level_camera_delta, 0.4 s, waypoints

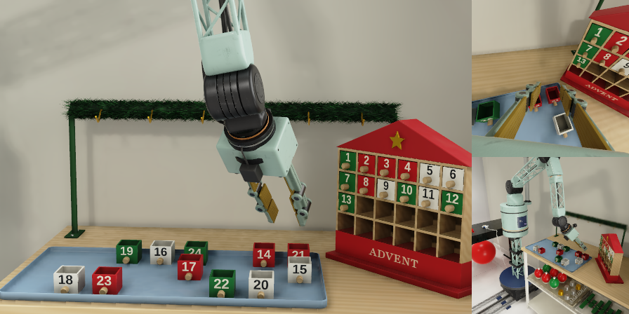R 102 328 1438, 31 74 60, 90 -1 -44, 54. Base. Camera 448, 0 15 99, 100 -1 0

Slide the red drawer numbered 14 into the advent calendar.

R465514469500462501500 B500500500
